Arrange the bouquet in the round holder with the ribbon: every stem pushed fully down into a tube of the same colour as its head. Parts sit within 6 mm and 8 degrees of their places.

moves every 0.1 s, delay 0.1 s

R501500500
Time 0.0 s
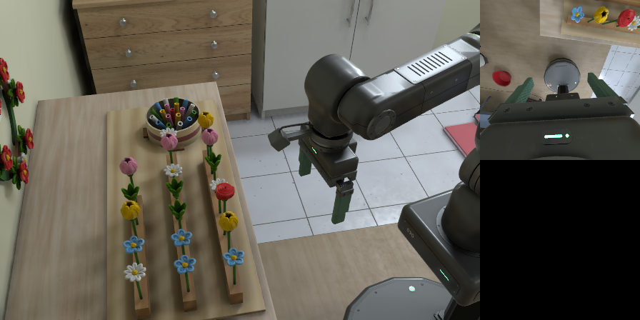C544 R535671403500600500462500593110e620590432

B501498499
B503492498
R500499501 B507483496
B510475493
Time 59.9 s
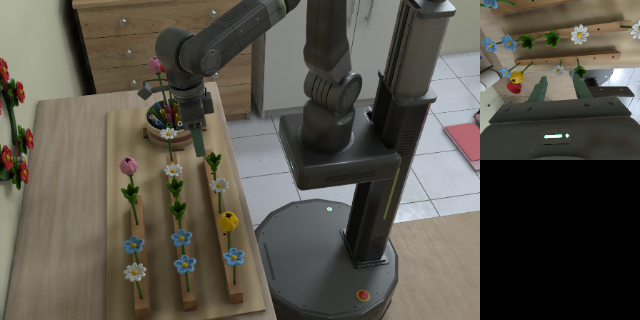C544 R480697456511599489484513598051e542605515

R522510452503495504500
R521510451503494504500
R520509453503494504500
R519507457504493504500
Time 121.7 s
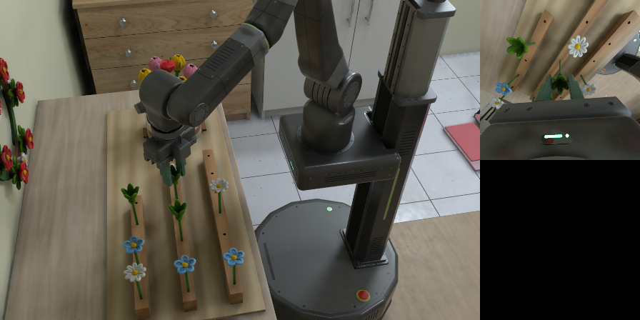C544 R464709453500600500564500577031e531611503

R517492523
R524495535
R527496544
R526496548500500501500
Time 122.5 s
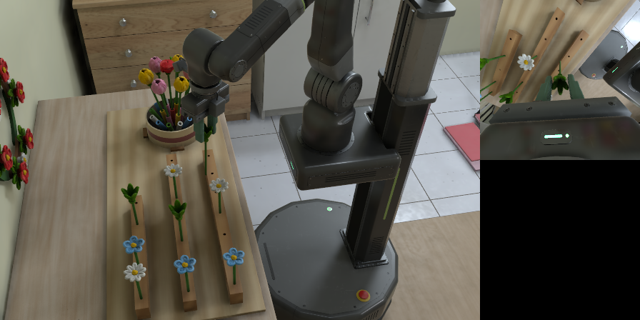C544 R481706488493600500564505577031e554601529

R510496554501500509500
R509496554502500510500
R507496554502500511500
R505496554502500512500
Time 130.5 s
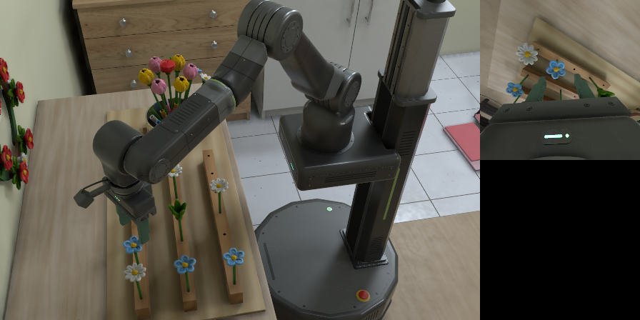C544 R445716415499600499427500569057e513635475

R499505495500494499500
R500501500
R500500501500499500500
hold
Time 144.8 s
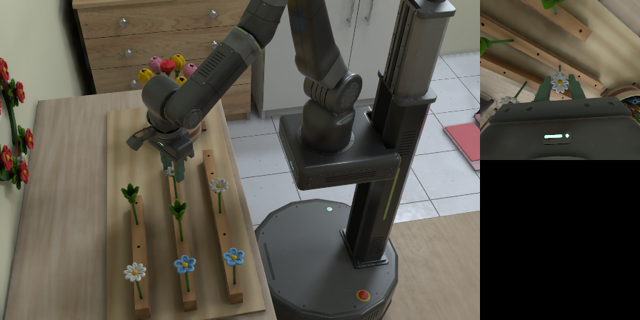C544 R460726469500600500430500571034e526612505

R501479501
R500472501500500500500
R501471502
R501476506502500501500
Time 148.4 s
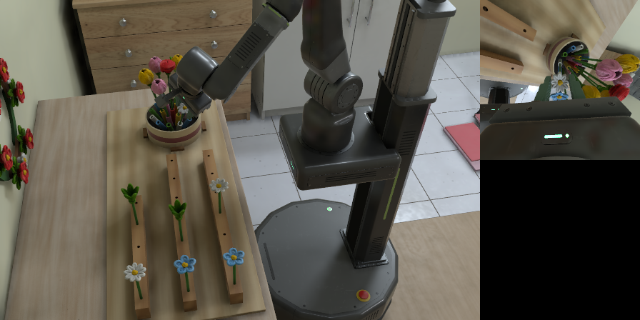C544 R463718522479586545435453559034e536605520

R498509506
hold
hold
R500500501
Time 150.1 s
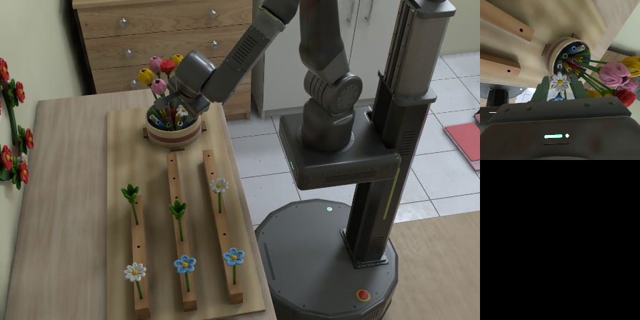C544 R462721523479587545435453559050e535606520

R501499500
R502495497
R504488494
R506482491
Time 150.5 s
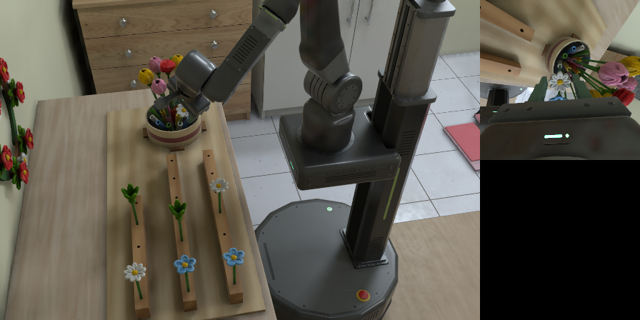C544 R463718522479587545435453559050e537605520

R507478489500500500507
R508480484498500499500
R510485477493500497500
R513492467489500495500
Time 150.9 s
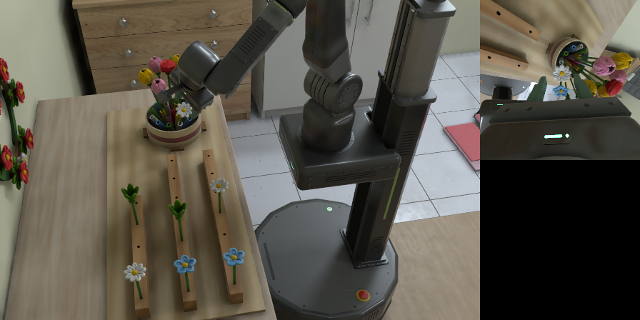C544 R466710515480589541434457561057e543603523

R517496457487500494500
R520501450486500493500
R521504448485500493500
R521507448485500493500
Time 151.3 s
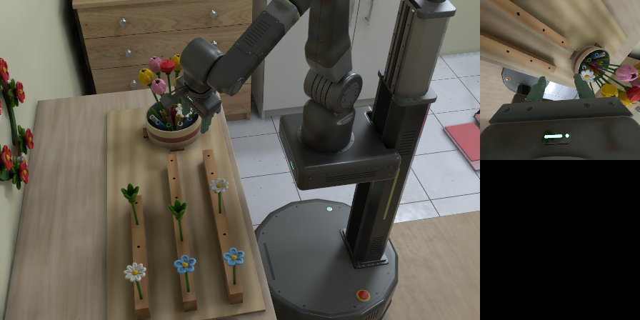C544 R474710494489597523431476568057e546603522

R520507448486500493500
R520508448487500493500
R519507448488500494500
R517506452491500496500
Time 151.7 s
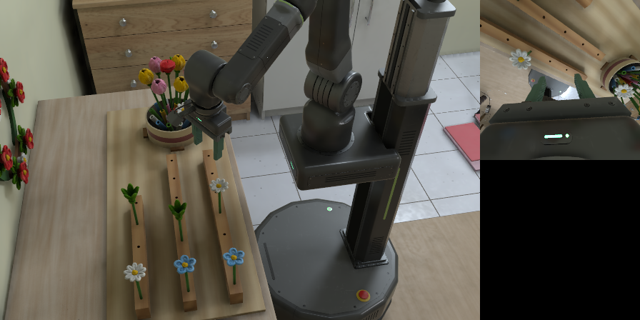C544 R483713472498600505429495571057e545604517

R515506458495500498500
R511507468
R507509480
R503507490
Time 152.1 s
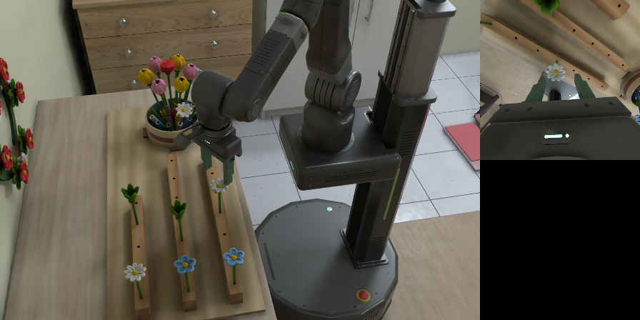C544 R487717457500600501429499571057e543606510

hold
R501500501
hold
hold
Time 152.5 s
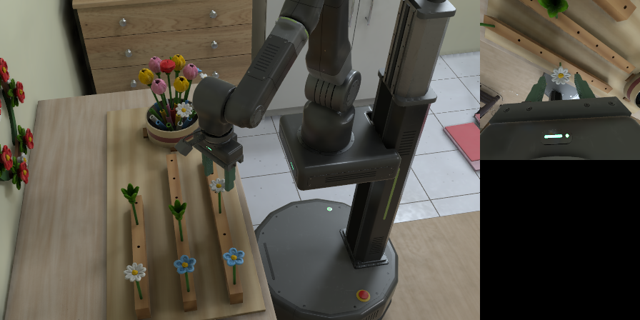C544 R488717457500600500429500571057e543606509

hold
hold
R500499502
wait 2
R500501501
R500509501
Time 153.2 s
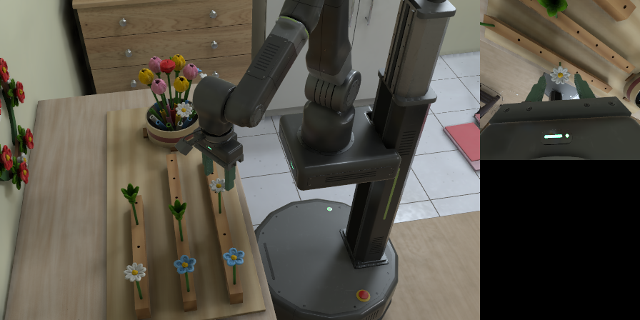C544 R488717457500600500429500571057e543606509

R499518501
R499520501
R500516501
R501509501
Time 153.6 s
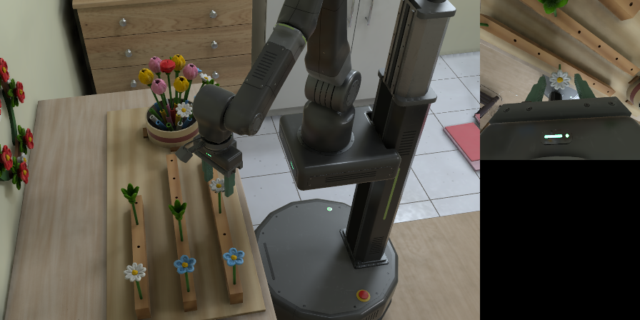C544 R487724457500600500429500571057e540608505

hold
hold
R500499501499500500475
hold
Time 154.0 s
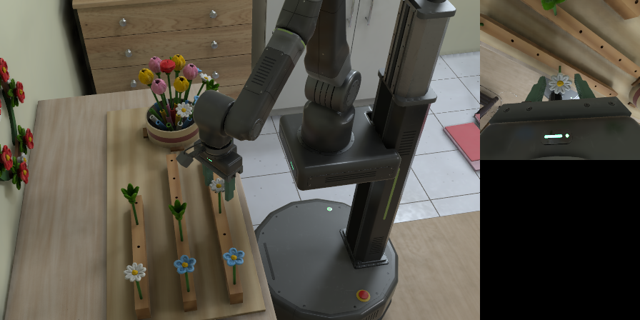C544 R488726457500600500429500571057e540608505

hold
hold
hold
hold
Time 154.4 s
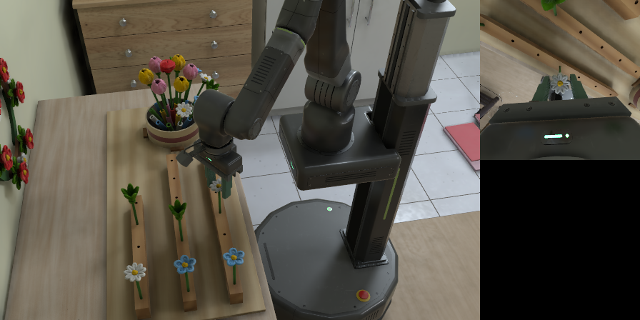C544 R487726457500600500429500571037e540608505

hold
hold
R501489501
R501478501500500500497
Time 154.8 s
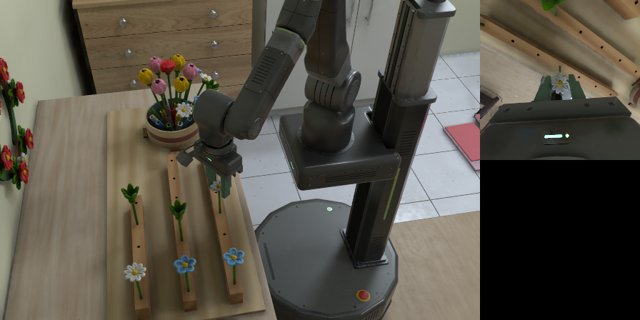C544 R487724457500600500429500571035e541608506

R500471501
R499472502
R496478505
R490485510
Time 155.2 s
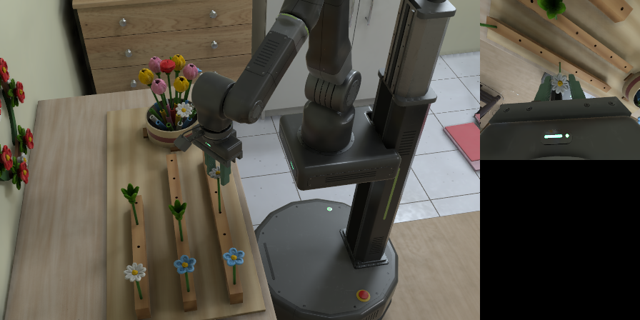C544 R487713458500600500429500571034e544605511

R479488518
R469489527
R463490533
R460490536
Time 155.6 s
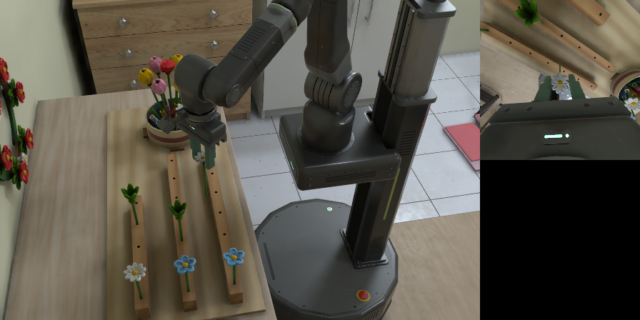C544 R475709468500600499429501571034e541605515

R460490537
R461490538
R463491539
R464491540
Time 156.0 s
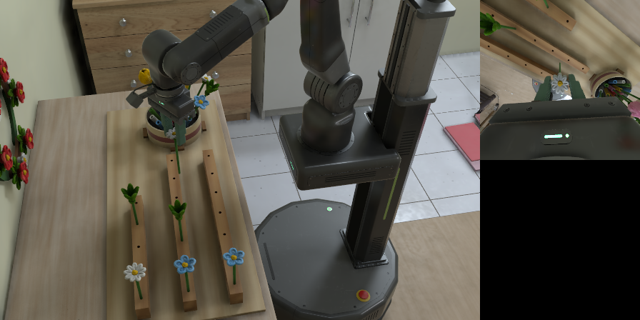C544 R457705484500600499429501571034e534606518

R465490541
R466490541
R468491542
R469492544
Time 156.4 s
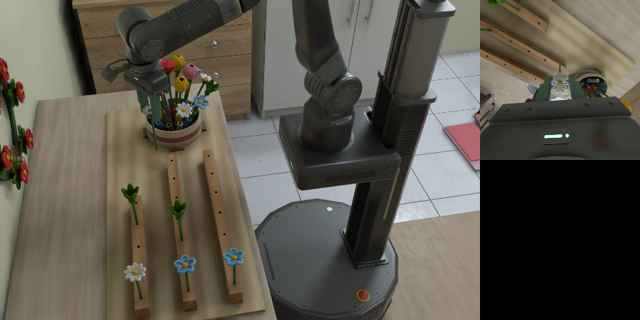C544 R442701501500600499429501571034e526608521

R471492546
R473492547
R476493548500500500500
R479494548499500499500
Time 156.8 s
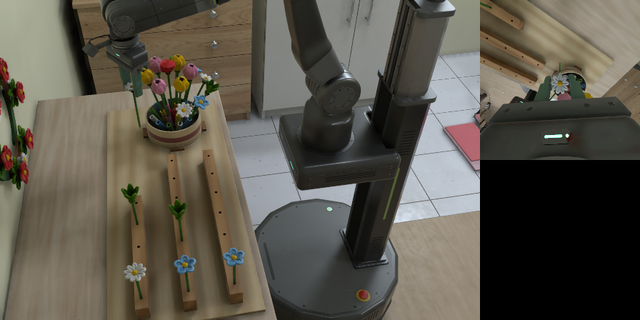C544 R430698521501600499429501570034e518611527

R483495549496501499500
R487496551494500498500
R492498552492500496500
R496500551491500496500
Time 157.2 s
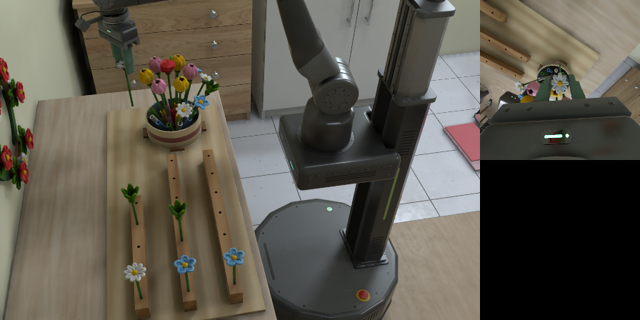C544 R424696543505599490430510570034e510614536

R502503550489500495500
R509505549488500495500
R516509547487500494500
R522513543487500494500
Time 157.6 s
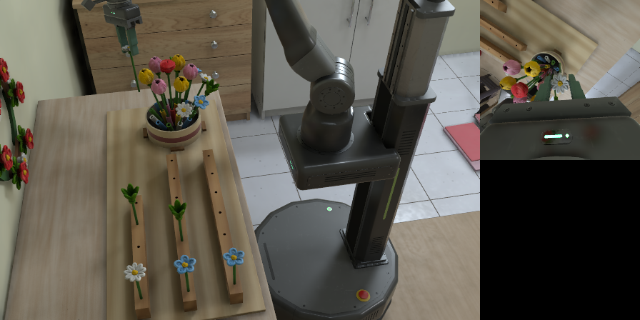C544 R427699564512595473431528567034e504619548

R525518534487501494500
R527521523488501494500
R521519510491500496500
R513515501494500498500
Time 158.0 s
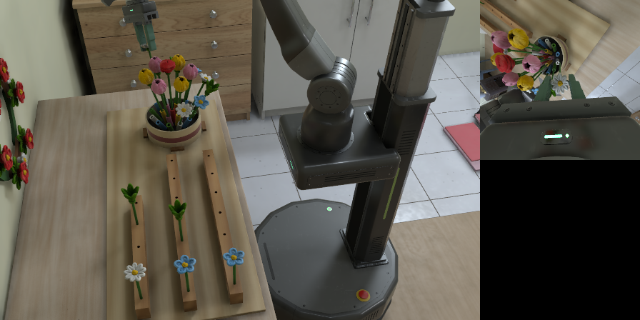C544 R436707575519588456434545561034e501622558

R506508497
hold
hold
hold
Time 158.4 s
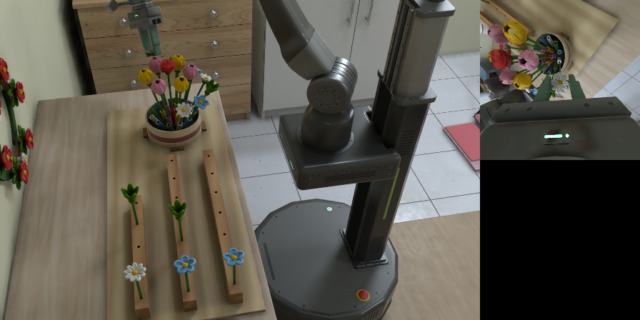C544 R437710575520587454435547560034e501622559

hold
hold
R502499498
R502499497
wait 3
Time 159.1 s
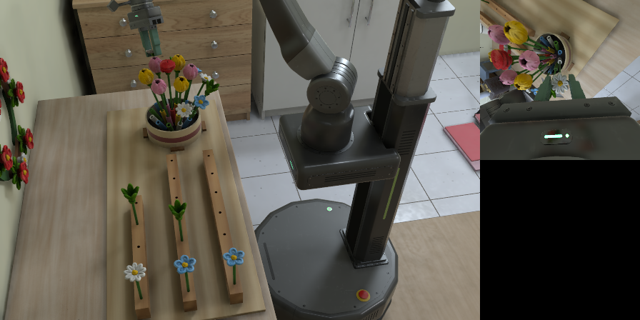C544 R438710574520587454435547560034e501622559

R502501498500499499500
R502503496
R502505496
R503506496
R504507495
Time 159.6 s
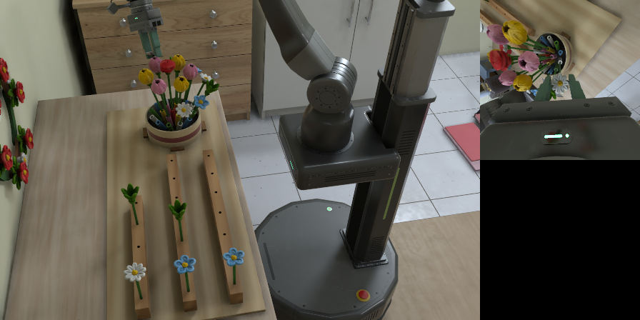C544 R438711573521586454435547559034e501623558

R504509494
R504511493
R504513492
R505514491
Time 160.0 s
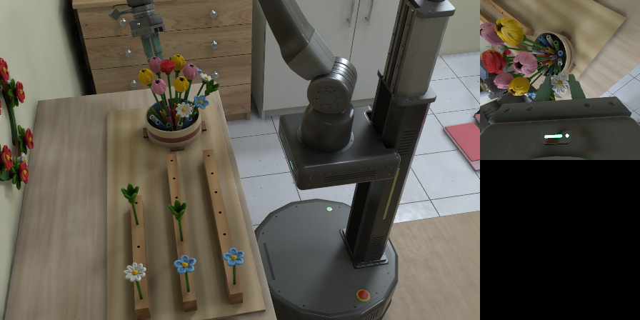C544 R439716571521587455435547559034e500623558

R505514491
R504511493
R503508494
R503504496
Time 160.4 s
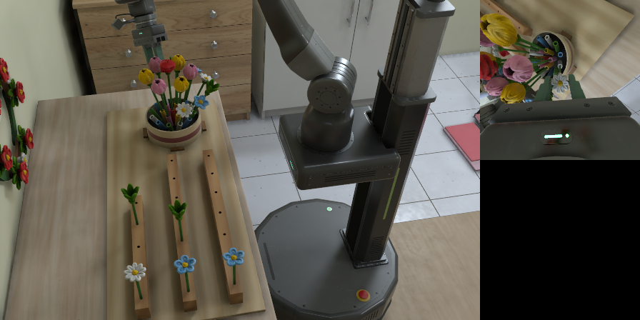C544 R440721569521587455435547559034e500623557

hold
hold
R501499499500500500500
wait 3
R501499499500500500516
hold
hold
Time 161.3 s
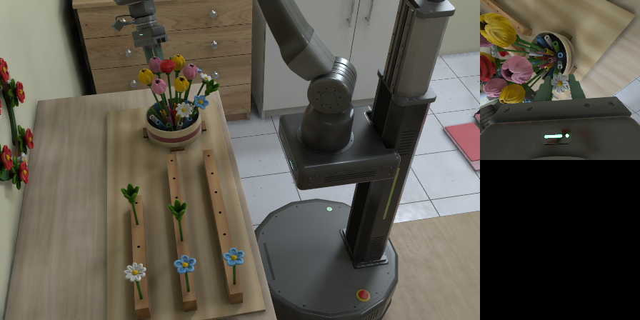C544 R440721568521587455435547560034e500623557

hold
hold
hold
R501497501
R499490504
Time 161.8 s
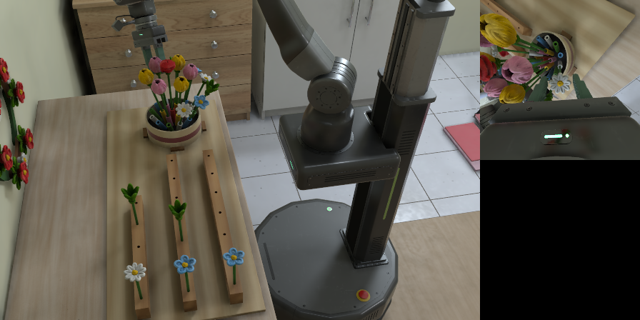C544 R440721568521587455435547559050e500623557

R497480509500500500507
R495471513
R494464514
R494458510
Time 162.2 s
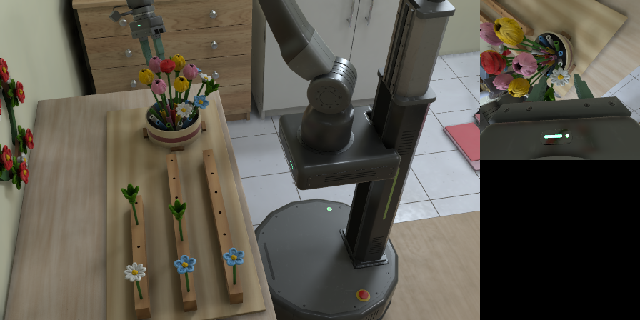C544 R438711573521587455435547559057e501622558

R496457500
R500462484501501500500
R504470469502502501500
R508478456503504501500
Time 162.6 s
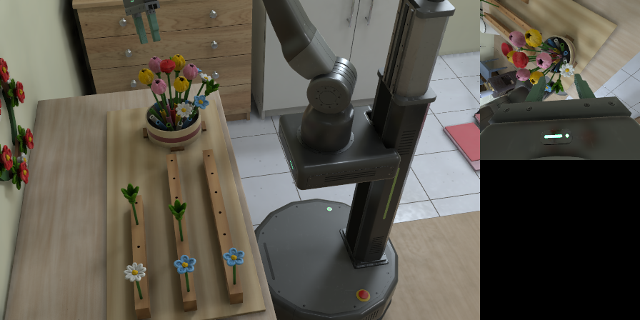C544 R437695571520587455435546561057e507618554

R510486450503505501500
R511492447503505501500
R511496447503504501500
R511499447504504501500
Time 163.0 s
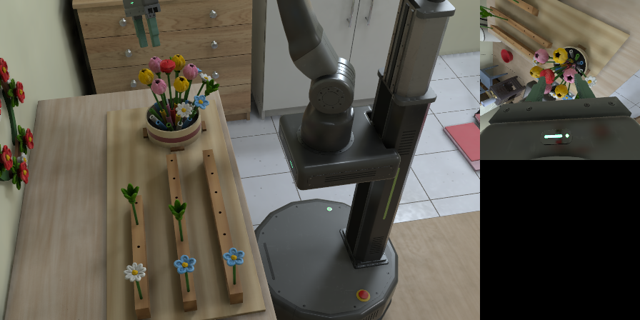C544 R441690549516590458439542567057e518611543

R511500447504504501500
R512501447503505502500
R512502448503505502500
R512503448503504501500
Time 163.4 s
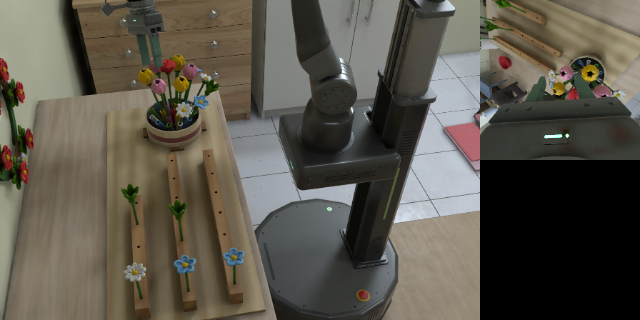C544 R445690526511592463443537573057e528606535

R512504448503504501500
R512505448503505501500
R512505448503505501500
R511506448503504501500
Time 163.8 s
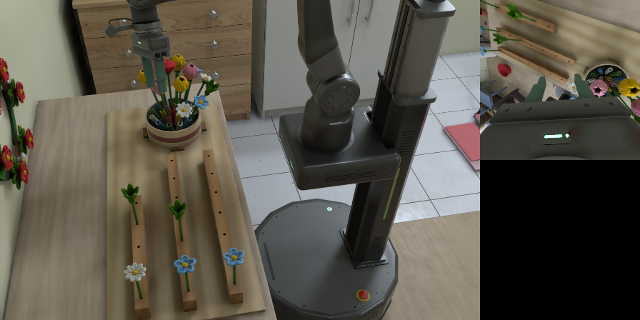C544 R450692504508594467448532579057e534605529

R512507448502504502500
R512507449503504502500
R512507449503505501500
R511508449503505501500
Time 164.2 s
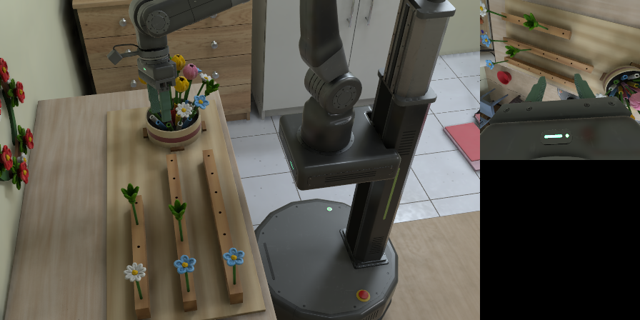C544 R455695481504596472452527584057e536605523

R512508449503505501500
R512508449503505501500
R512508449503505502500
R512509450503505502500
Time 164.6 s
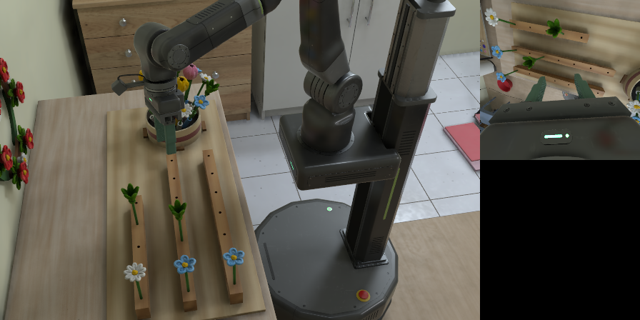C544 R460699459501597477458521588057e535607513

R512509450503505501500
R512510450503505501500
R511511450504505502500
R512512451504505502500
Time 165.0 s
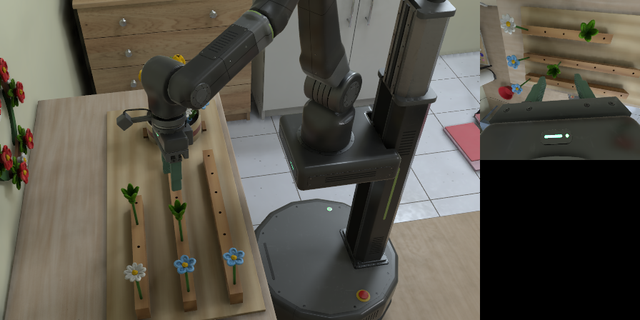C544 R465704437497598483465515592057e533612500

R512512451504506501500
R512513452504506501500
R511515453504506502500
R511516458504507502500
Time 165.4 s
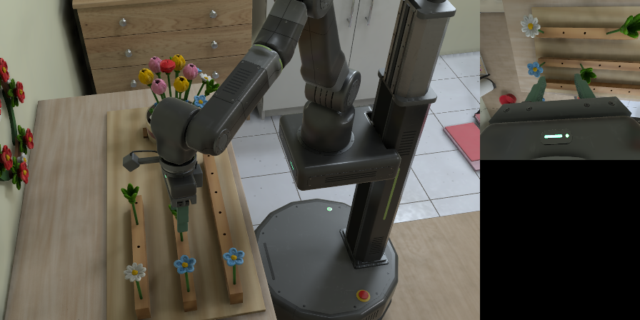C544 R470710415493599490473508596057e531620484

R509515467504507502500
R506513479504506502500
R503510489503504501500
hold
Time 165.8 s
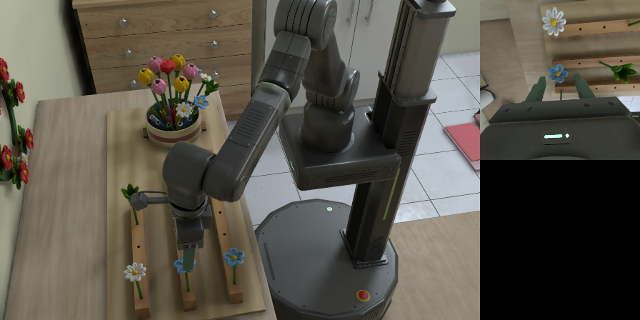C544 R473716402490599498482500598057e531628473

hold
hold
hold
hold
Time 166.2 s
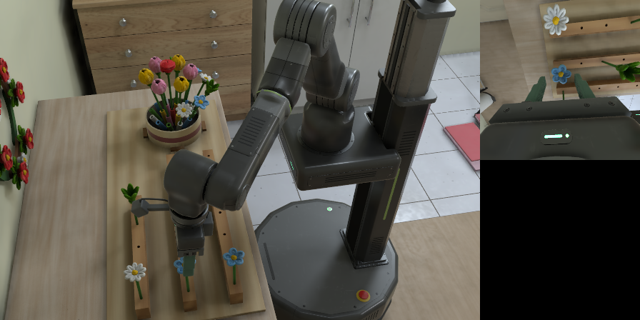C544 R473717402490599498483500598057e531628473

hold
R500499502
R500499503
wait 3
R499509501
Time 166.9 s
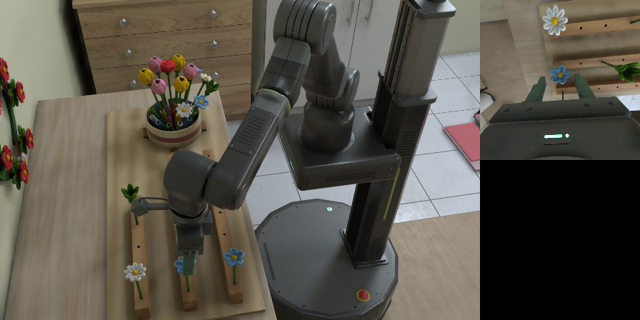C544 R473717402490600498483500598057e531628473

R498518500
R498521500
R499516501
R500509502
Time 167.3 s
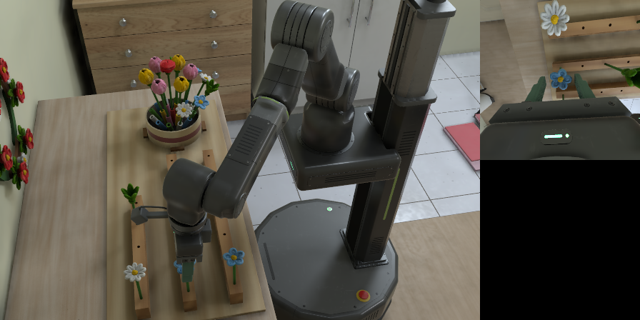C544 R472724402490600498483500598057e529630471

hold
hold
R501499501500500500475
hold
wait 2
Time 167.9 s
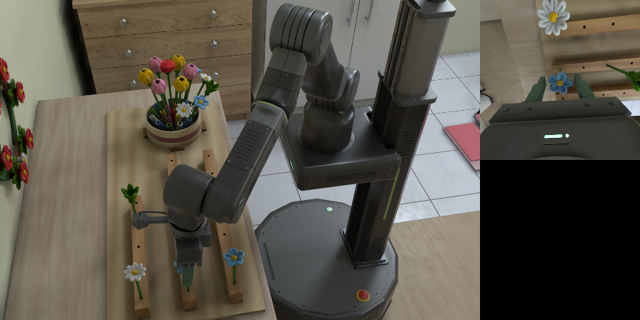C544 R472726402490600498483500598057e529630471

hold
hold
R500499501
hold
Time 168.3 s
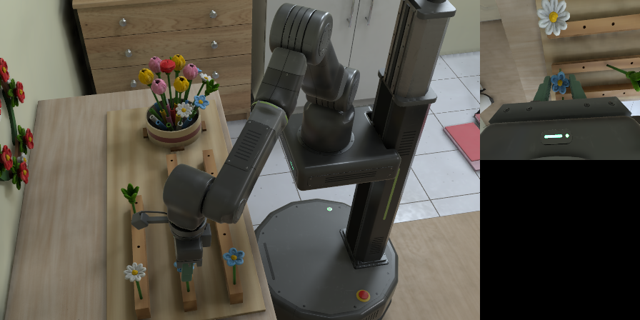C544 R472726402490600498483500598035e529630471

hold
R501499501500500501497
hold
hold
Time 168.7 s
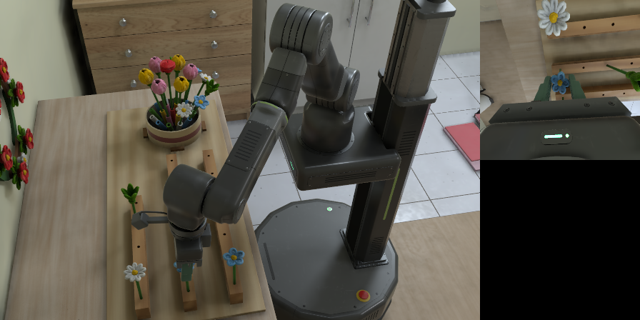C544 R472726402490599498483500598035e529630471

hold
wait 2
R500488501
R500476501
R501468501
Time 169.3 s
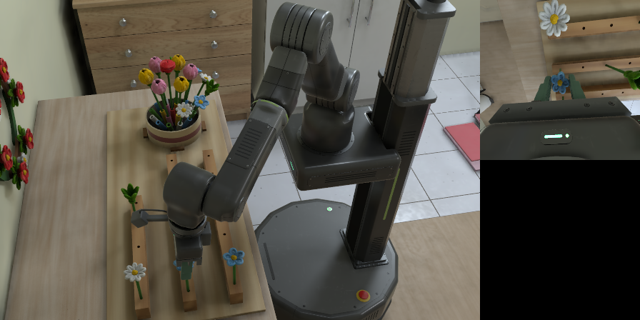C544 R472721402490599498483500598034e530629472

R500466503499500499500
R495462509498500498500
R489461517498500497500
R483461525498500497500
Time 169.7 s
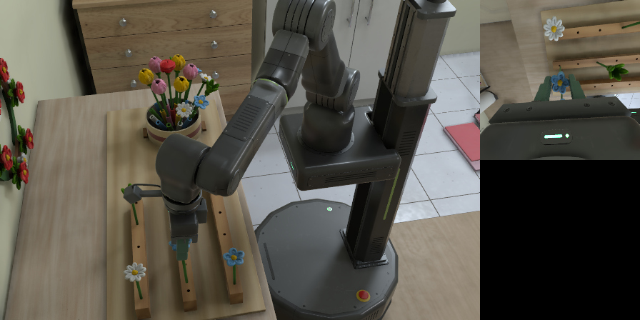C544 R469706405492600496483502598034e530624478

R479463531498500497500
R477466537498500496500
R476470540498500496500
R475475543498500497500
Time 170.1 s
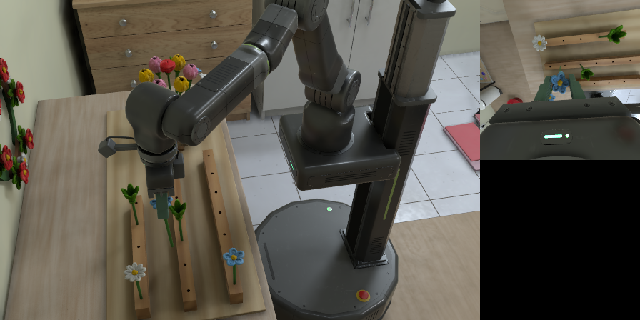C544 R459691420498600493483507598034e527619488

R476479545497500497500
R477483547497500497500
R477485548498500497500
R478489549499500497500
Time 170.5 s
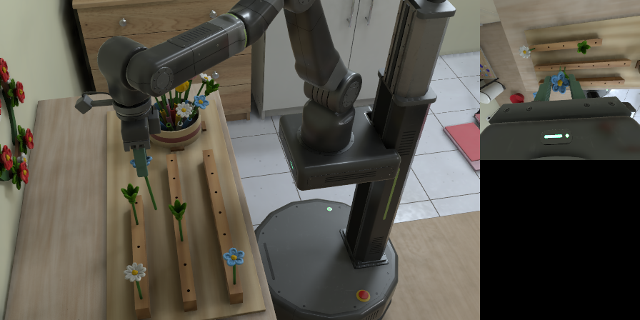C544 R449684440502599489483511598034e523616499

R478492550498500497500
R479495552498500497500
R480498552498500497500
R482500552498500497500
